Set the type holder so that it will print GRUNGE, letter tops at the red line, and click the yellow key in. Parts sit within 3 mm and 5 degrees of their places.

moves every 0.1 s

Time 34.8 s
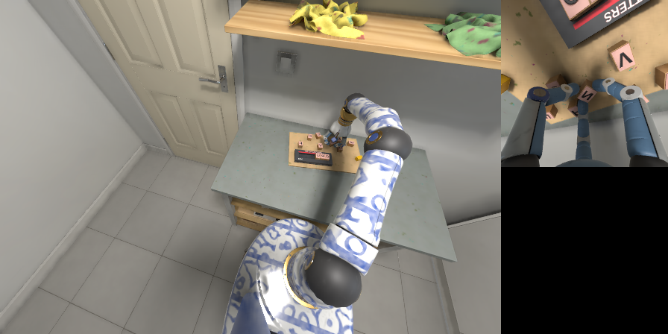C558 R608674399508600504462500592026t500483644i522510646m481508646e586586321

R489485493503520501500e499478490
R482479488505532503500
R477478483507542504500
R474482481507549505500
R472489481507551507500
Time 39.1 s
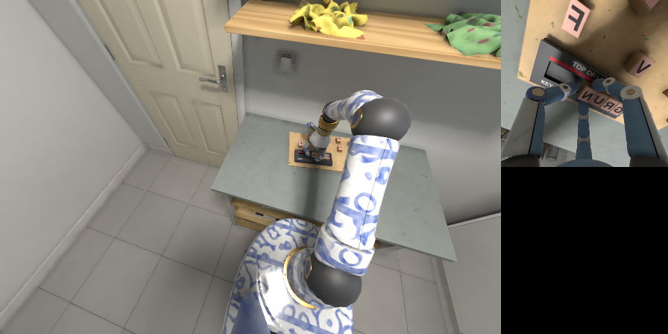C558 R577672378500600494599499488031t500478646i522511646m479510646e564563317

Ri503505501m495505501
R501498500t500496501i503504501m496504501
R500496500m498502500
R500493500i501501500
R502488504501495499500
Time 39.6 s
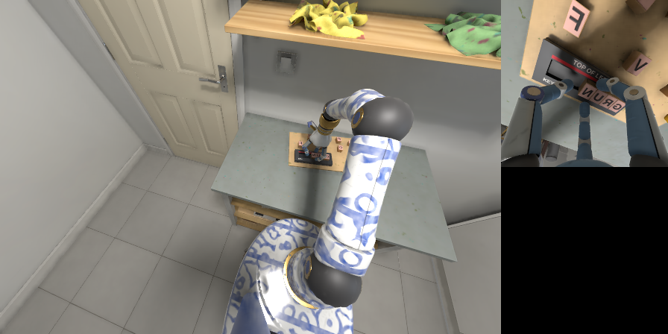C558 R577670378500600494599499489042t500472647i525515647m475515646e564562316

R505484511501489497500i499499500m500499500
R510488522501478492500
R514495532500466488500
R517499540498458484500
R520500545495454482500
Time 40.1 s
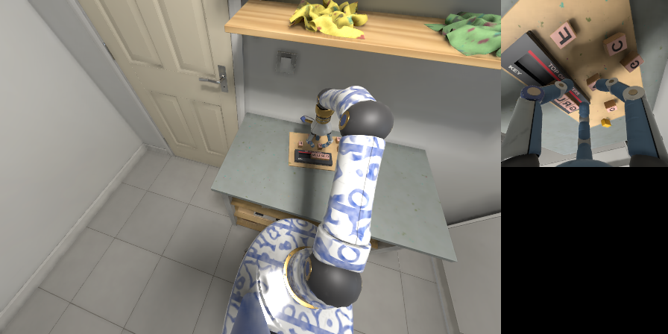C558 R584665395522597499588481544041t500472647i524514647m475514646e561567321

R520500546492454481500
R519501544490456481500
R516503536490464483500
R512505527492473486500
R507505516495484491500
